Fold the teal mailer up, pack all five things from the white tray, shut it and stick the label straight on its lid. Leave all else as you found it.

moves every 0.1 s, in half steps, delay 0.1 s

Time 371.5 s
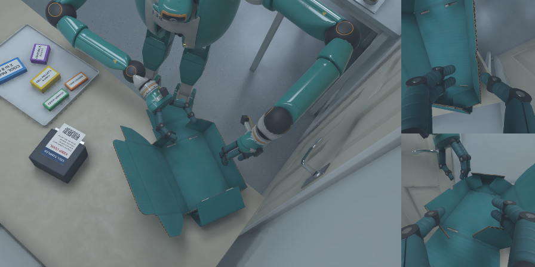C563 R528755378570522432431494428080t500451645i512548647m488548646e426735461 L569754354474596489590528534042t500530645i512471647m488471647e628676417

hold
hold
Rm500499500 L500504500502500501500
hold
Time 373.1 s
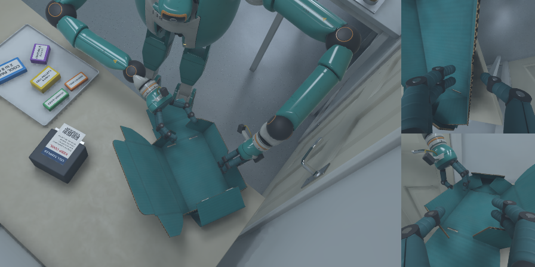C563 R528755378570522432431494428080t500451645i512548647m488548646e426735461 L568767353461590482582543538042t500530645i512471647m488471647e630682418

Lm500505500
Lt500496500i500505500m500505500
Lt500496500i500504500m500505500
Lt500496500i500504500m500505500
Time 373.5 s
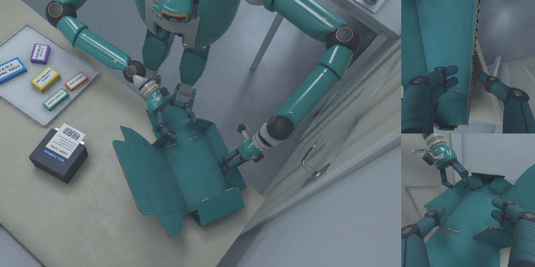C563 R528755378570522432431494428080t500451645i512548647m488548646e426735461 L568767353461590482582543538032t500525645i512476647m488476647e630682418

Lt500496500i500505500m500505500
Lt500496500i500505500m500505500
Lt500496500i500504500m500505500
Rm500499501 Lt500496500i500505500m500505500
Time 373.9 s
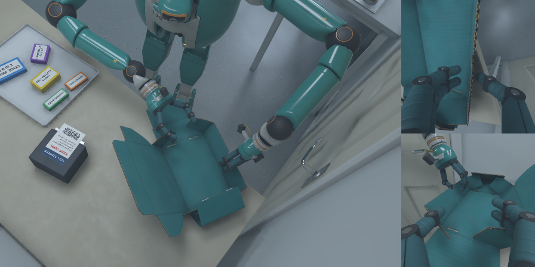C563 R528755379570522432431494428080t500451645i512548647m488548646e426735461 L568767353461590482582543538022t500521645i512481646m488482647e630682418

Lt500496500i500505500m500505500
Lt500496500m500505500
Lt500496500i500505500m500505500
Rm500499500 Lt500496500i500505500m500505500
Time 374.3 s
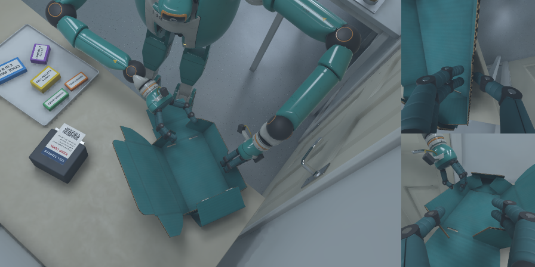C563 R528755379570522432431494428080t500451645i512548647m488548647e426735461 L568767353461590482582543538012t500516645i512486646m488487647e630682418

Lt500496500i500505500m500505500
Lt500496500i500505500m500505500
Lt500496500i500505500m500505500
Lt500501500i500505500m500505500
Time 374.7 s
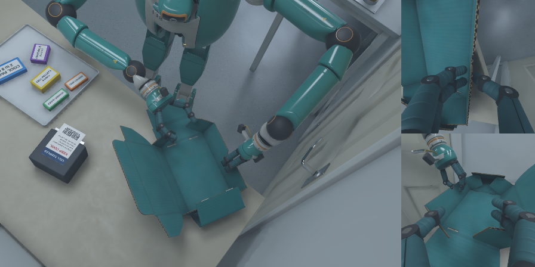C563 R528755378570522432431494428080t500451645i512548647m488548647e426735461 L568767353461590482582543538003t500512645i512492647m488493647e630682418

Lt500499500i500501500m500501500
Lt500491496i500505497m500506497
Lt500482492i500511494m500511494
Lt500478488i500515492m500516491
hold
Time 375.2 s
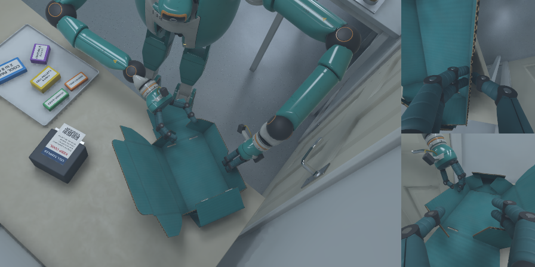C563 R528755378570522432431494428080t500451645i512548647m488549647e426735461 L568767353461590482582543538000t500509644i512495645m488495646e630682418

Lt500479489i500515493m500517492
Rm500498500 Lt500480489
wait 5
R500494500
R502486501
R502482501m500499500
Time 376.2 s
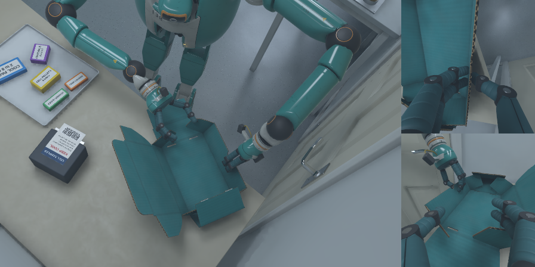C563 R528755379570522432431494428079t500451645i512548647m488547647e426734461 L568767353461590482582543538000t500509644i512495645m488495646e631682418

R499480502m500501500
R493480515e486484501
R491480530
R489482538
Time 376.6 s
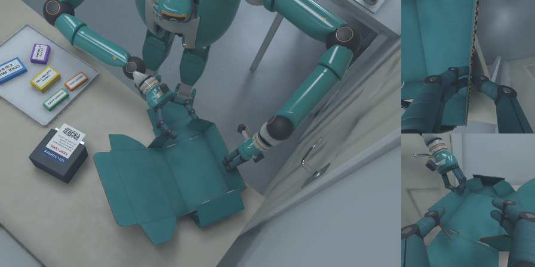C563 R527750381570522432431495428080t500451645i512548647m488548647e423732461 L568767353461590482582543538000t500509644i512495645m488495646e631682418

R488484535
R494490522
hold
hold
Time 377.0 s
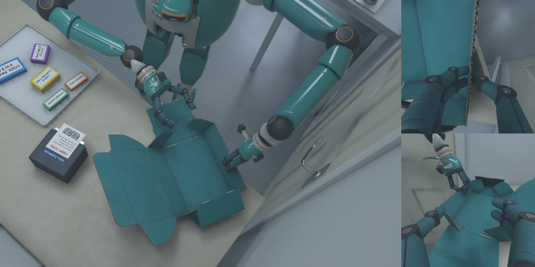C563 R525747387570522432431495428080t500451645i512548647m488548647e420731464 L568767353461590482582543538000t500509644i512495645m488495646e630682418

hold
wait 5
R497500501 L498498503
R493500500 L496500510500498500500
R486502501500498500500 L492500516500494500500
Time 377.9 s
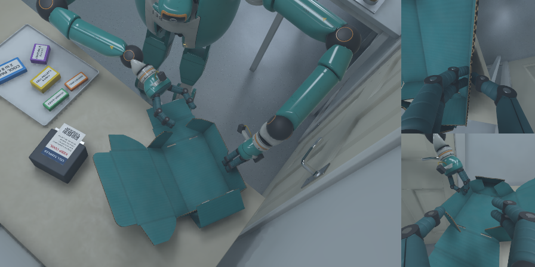C563 R525748387570522432431495428080t500451645i512548647m488548647e419731464 L568767353461590482582543538000t500509644i512495645m488495646e631681418

R480502502 L488500523500492500500
R473502502500498500500 L487500529500490500500
R470502503498498499500 L484500535500488500500
R466502502497496501500 L479500541501488498500
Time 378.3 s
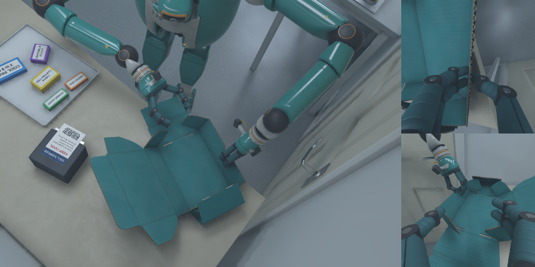C563 R520748387571522433432495427080t500451645i512548647m488548647e415730467 L565767359462590479579543544000t500509644i512495646m488495646e632679420

R461502502 L477500545501486498500
R457502502500496500500 L477500549500484500500e501486505
R456506503498496499500 L474500550500484500500e501484505
R456504503497496501500 L473500552502484501500
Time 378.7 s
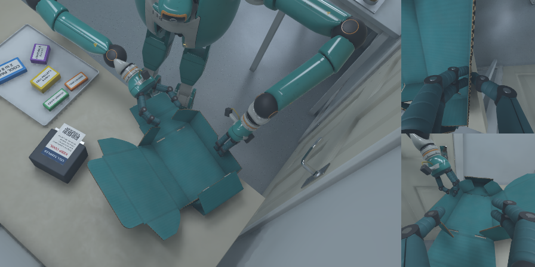C563 R511749388573521435434494425080t500451645i512548647m488548647e409726471 L560767369465590475574543552000t500509644i512495646m488495646e633676422

R457498502497496501500 L473498552502482501500
R456506503500494500500 L472506553503482499500
R456504503 L470502550500484500500
R458502503497496501500 L473500549500484500500
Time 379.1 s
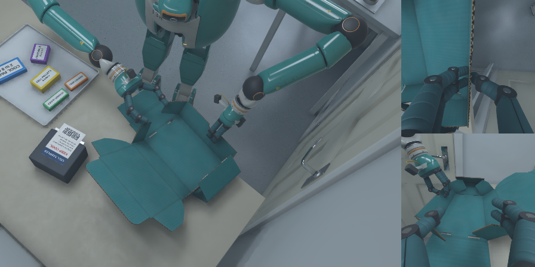C563 R502749389575520437437493423080t500451645i512548647m488548647e403721476 L554767380469590471566543561000t500509644i512495646m488496646e632677421

R461504502497496501500 L475500545500484500500
R464502501 L476500539500486500500
R468502502500496500500 L477502538502488501500
R473502502 L481502531502490501500
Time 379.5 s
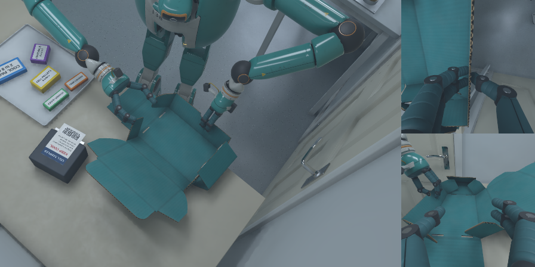C563 R493750389576519438439492421080t500451645i512548647m488548647e400718479 L549767389472590467559543568000t500509644i512495646m488496646e630678418

R478502501498498499500 L486502527501492498500
R486502501 L490500517500494500500
R490500501 L494500510
L497500505
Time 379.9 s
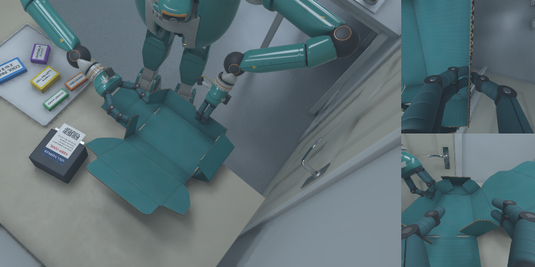C563 R489750390577519439440491421080t500451645i512548647m488548647e399717481 L546767394474590466555543572000t500509644i512495646m488496646e628680416

hold
hold
hold
L501500498501502498500
L502500497501504498500
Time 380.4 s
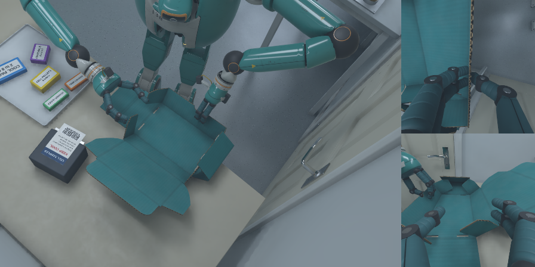C563 R489750390577519439440491421080t500451645i512548647m488548647e399717481 L546767395474590466555543571000t500509644i512495646m488496646e627680416

R503506499 L504500498500506500500
R505512499500502500500 L504500498500506500500
R507514497500504500500 L504500498500506500500i500516491m500516491
R505514496499504502500 L502500497500508500500
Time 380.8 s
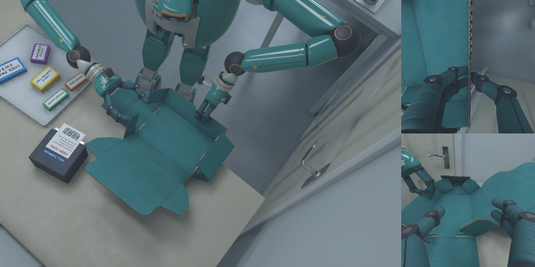C563 R490752389577519439439491421080t500451645i512548647m488548647e400719481 L546767394473590467558543569000t500509644i512495646m488496646e629679417

R504514498499504502500 L502500497500508500500
R505512499500504500500 L502500497500506500500
R503508499
hold
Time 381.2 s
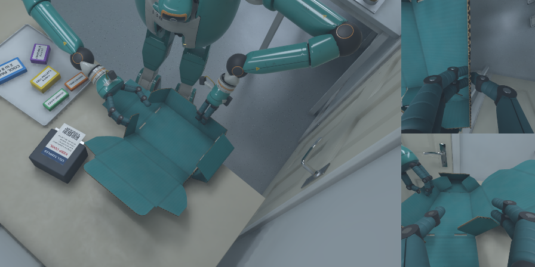C563 R491754389575519437437491423080t500451645i512548647m488548647e401723481 L547767393471590468561543566000t500509644i512494646m488496646e630679418

hold
R500500500
hold
R500502500500494500500
R498502499503488499500
R498502496503486499500
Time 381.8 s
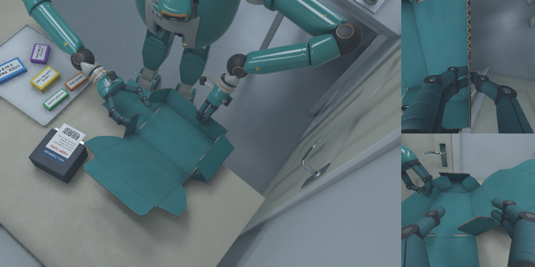C563 R491755389577519439439491421080t500451645i512548647m488548647e401720479 L547767393471590468561543566000t500509644i512494646m488496646e629679418

R497502498500486500500e502486485
R498504499500486500500
R498504499503488499500
R498500499501490498500
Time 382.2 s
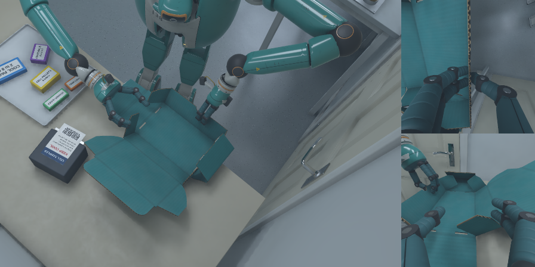C563 R490755389583519447448492415080t500451645i512548647m488548647e401717476 L547767393471590468561543566000t500509644i512494646m488496646e630679418

R498504499500490500500
R502506501
R503504502
R504504505501502498500
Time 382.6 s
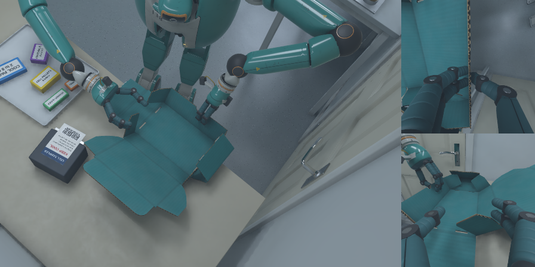C563 R490756389586519452453492412080t500451645i512548647m488548647e402716475 L547767393471590468561543566000t500509644i512494646m488496646e630679418

R506500506503502499500 Lt500480490i500517491m500515492
R507498507503502499500
R509498508504504498500
R509498508504504498500
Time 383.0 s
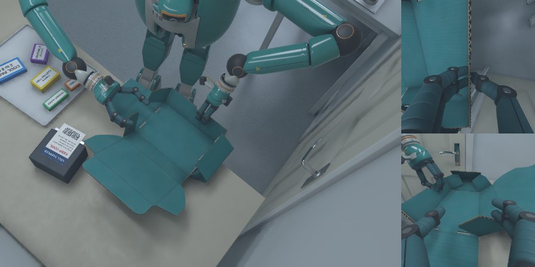C563 R492756390585519451451494413080t500451645i512548647m488548647e402717475 L547767393471590468561543566000t500510645i512495646m488496646e630679418

R509496508504504498500
R508496510
R508496510504502498500
R509498508504504498500
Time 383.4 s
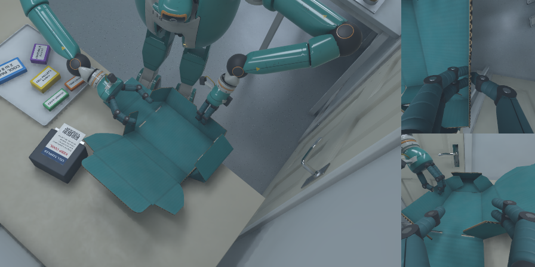C563 R494755392584519449449497414080t500451645i512548647m488548647e401717476 L547767393471590468561543566000t500510645i512495646m488496646e630679418

R509500508504504498500
Rm500499500
R502500501
hold
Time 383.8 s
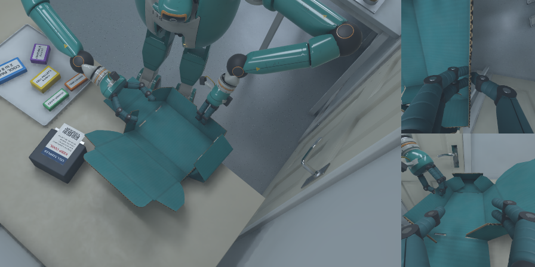C563 R495755393583519448447499415080t500451645i512548647m488549646e401718477 L547767393471590468561543566000t500510645i512495645m488496646e630679418

Rm500498500
hold
R500502500
R500504500m500498500
R502504501
R502506501
hold
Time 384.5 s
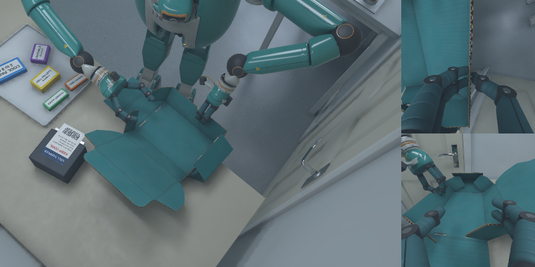C563 R495755393583519448447499415080t500451645i512548647m488549646e401718477 L547767393471590468561543566000t500510645i512495645m488496646e630679418

R502506501
R502506501501500498500m500497501
hold
hold
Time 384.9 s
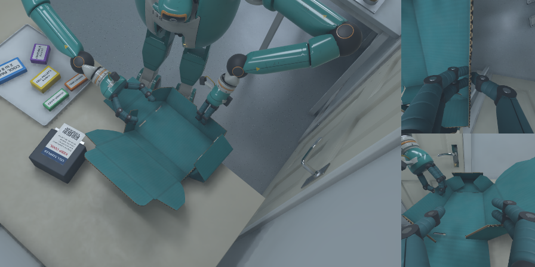C563 R495756393583519448447499415081t500451645i512548647m488550647e401719477 L547767393471590468561543566000t500510645i512495645m488496646e630679418

Rm500496500
R502502501t500504500i500496500m500499500
R502498501t500511500i500488500m500499500
R500492500i500488500m500501500
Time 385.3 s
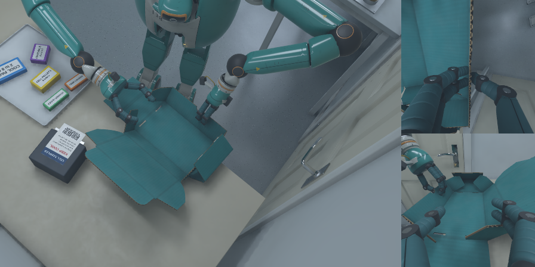C563 R495755393583519448447499415075t500455645i512545647m488549646e401719477 L547767393471590468561543566000t500510645i512495645m488496646e630679418

R500488500t500509500i500488500
R500486500t500511500i500488500
R497488498497500501500t500511500i500488500
R490492496496500502500t500501500i500499500m500497500
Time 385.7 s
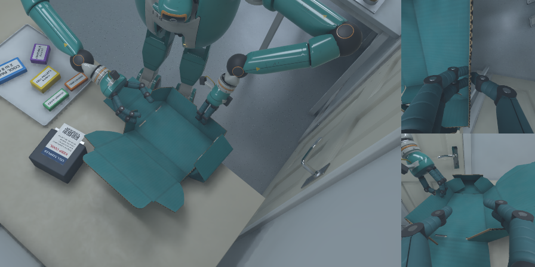C563 R495753393583519448447499415055t500468646i512530647m488549647e401717477 L547767393471590468561543566000t500510645i512495645m488496646e630679418

R489492495496500502500t500508498i500493499m500488500
R489492495495500504500t500504500i500497500m500492500
R486494496493500503500m500488500
R486494496493500503500m500488500 Lt500480489m500514493
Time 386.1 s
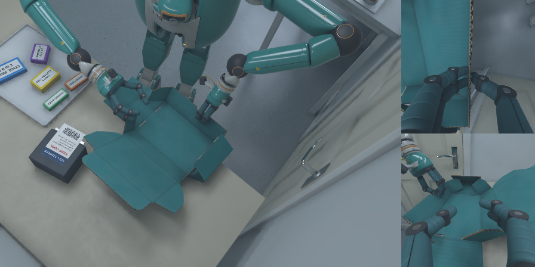C563 R492751392583519447447494415043t500473645i512525647m488540647e400715478 L547767393471590468561543566000t500510645i512495645m488496646e630679418

R486496496495500504500m500488500
R489498495495500504500m500489500
R489502495496502502500t500509498i500493498m500496499
R489502495496502502500t500501500i500500499m500497500
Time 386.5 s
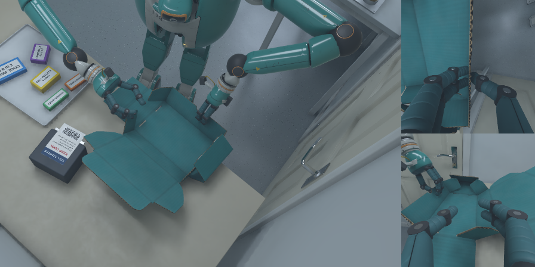C563 R490751391582519446447490416034t500475645i512524646m488528647e399715479 L547767393471590468561543566000t500509645i512495645m488496646e630679418

R490504496496500502500t500499500i500501500m500497500
R494506499
R497508501499500502500
R500508500
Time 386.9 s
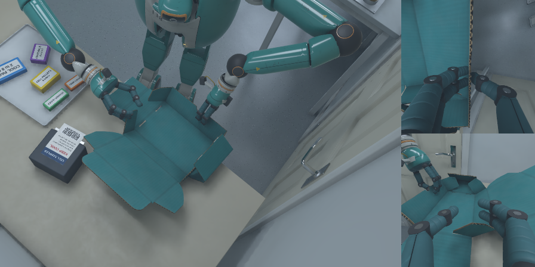C563 R488752391582519446447487416034t500474645i512525646m488525646e399715479 L547767393471590468561543566000t500509645i512495645m488496646e630679418

hold
hold
hold
R499502502
R496502502
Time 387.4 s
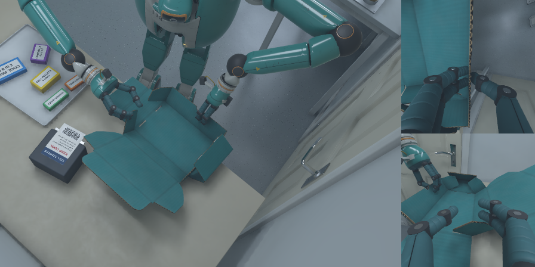C563 R488753391582519446447487416034t500474645i512525646m488525646e399716479 L547767393471590468561543566000t500509645i512495645m488496646e630679418

R495502504
R495502504
R496502502
R496504502
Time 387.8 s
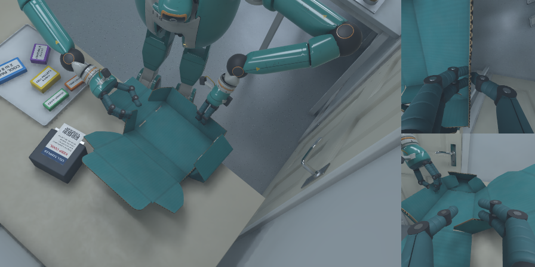C563 R487753391582519446447487416034t500474645i512525646m488525646e398716480 L547767393471590468561543566000t500509645i512495645m488496646e630679418

R497506501
R498506499
R500506500
R500508500
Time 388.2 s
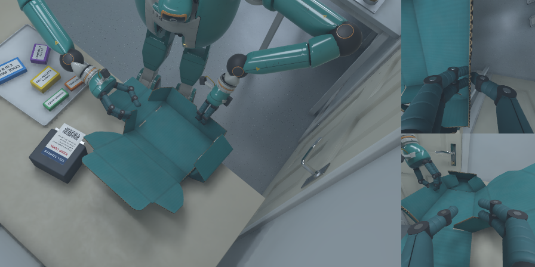C563 R487754392582519446447487416034t500474645i512525646m488525646e398717481 L547767393471590468561543566000t500509645i512495645m488496646e630679418

R503508499
R503508499
hold
hold
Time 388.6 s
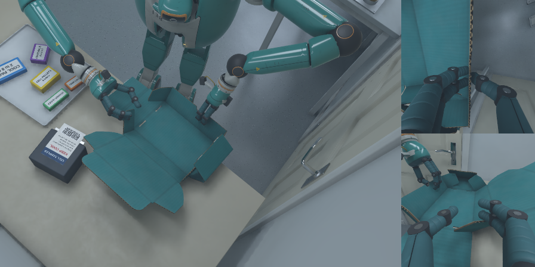C563 R487755392582519446447487416034t500474645i512525646m488525647e399717480 L547767393471590468561543566000t500509645i512495645m488496646e630679418

hold
R500490500
R500480500
R500474500
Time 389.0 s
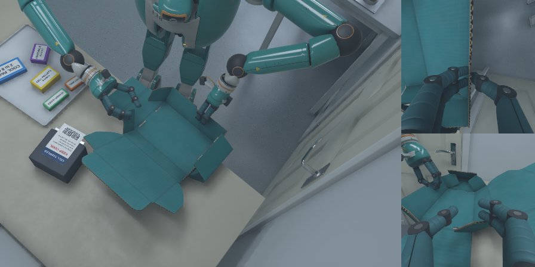C563 R487753391582519445447487416034t500474645i512525646m488525647e398716480 L547767393471590468561543566000t500509645i512495645m488496646e630679418

R498478503
R492490516506502501500 L500500496500504500500
R486502531511504505500 L498500492500506500500e496492500
R480508540513506506500 L497500489500508500500
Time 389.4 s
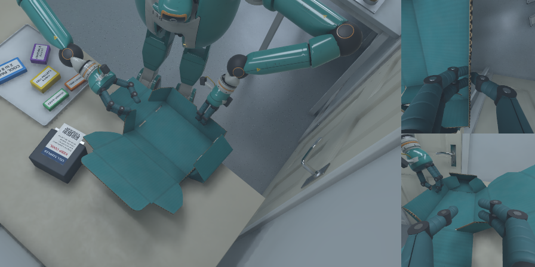C563 R485751395580523445446490417034t500474645i512525646m488525647e396711483 L547767393470590469563543565000t500509645i512495646m488496646e629678418

R479510541514506504500 L497500486500508500500
R480514540514504504500 L498502487500508500500
R480510540513504506500 L497500486500508500500
R480510540515506507500 L497500489500508500500
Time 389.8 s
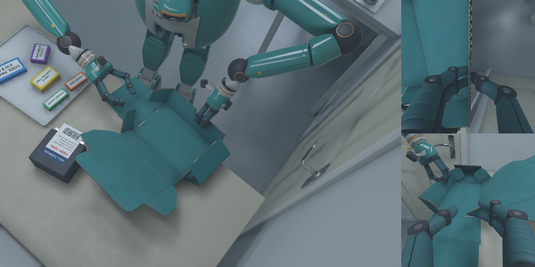C563 R481754404577532445443496418034t500474645i512525646m488525647e392704489 L546767390468590471567543561000t500509645i512495646m488496646e629677418

R482510538513506506500 L496500491500506500500
R488506523508502502500 L500500493500504500500
L499500497
hold
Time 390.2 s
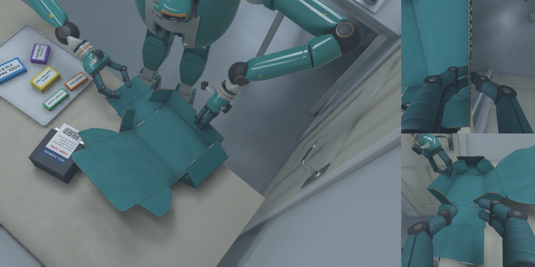C563 R478755409575537445441500420034t500474645i512525646m488525647e390700492 L546767388467590472569543559000t500509645i512495646m488496646e629677417

hold
Rt500499500m500501500
Rt500488502i500512502m500512502
Rt500460501i500538501m500535501
Rt500440491i500562491m500558493
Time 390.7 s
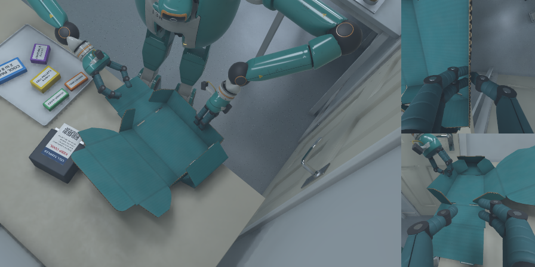C563 R478755409575537445441500419045t500468646i512530648m488530648e391700492 L545767388467590472569543559000t500509645i512495646m488496646e629677417

Rt500443484i500562483m500557486
Rt500458480i500540484m500542484
Rt500478485i500524485m500527484
Ri500511492
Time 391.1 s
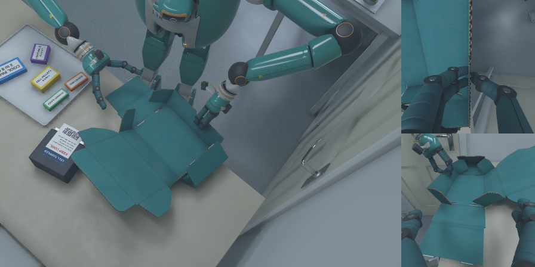C563 R478755409575537445441500419126t500405632i512594635m488591636e391700492 L545767388467590472569543559000t500509645i512495646m488496646e629677417

Rt500495495
Rt500498497 Lt500481490m500513494
Rt500499499 Lt500490496i500508496m500506497
Lt500501500i500499500m500499500
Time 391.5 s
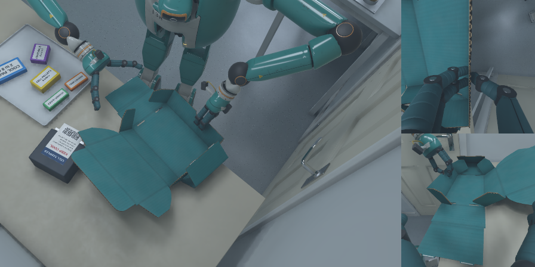C563 R478755409575537445441500419126t500398625i512602629m488601629e391700492 L545767388467590472569543559000t500510645i512494646m488495646e629677417

Lt500502500i500498500m500498500
Lt500503500i500497500m500498500
Lt500503500i500497500m500497500
Lt500509500i500490500m500489500
Lt500517500i500482500m500481500
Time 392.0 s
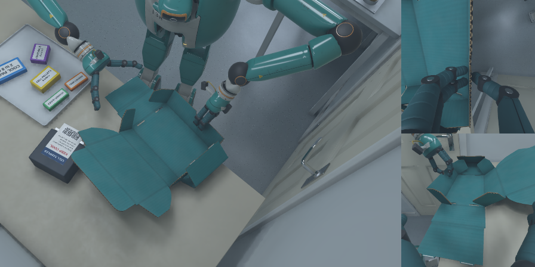C563 R478755409575537445441500419126t500398625i512602629m488601629e391700492 L545767388467590472569543559007t500515645i512490646m488491646e629677417

Lt500524500i500475500m500476500
Li500478500m500477500
Li500485500
hold
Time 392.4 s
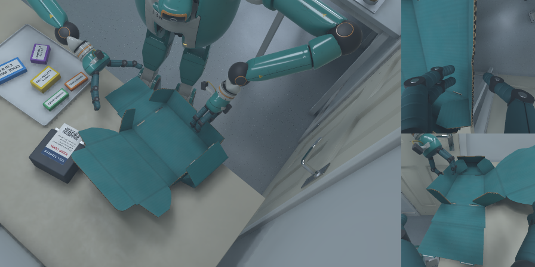C563 R478755409575537445441500419126t500398625i512602629m488601629e391700492 L545767388467590472569543559055t500537645i512465646m488466646e629677417

hold
hold
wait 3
L507486504
L514466511
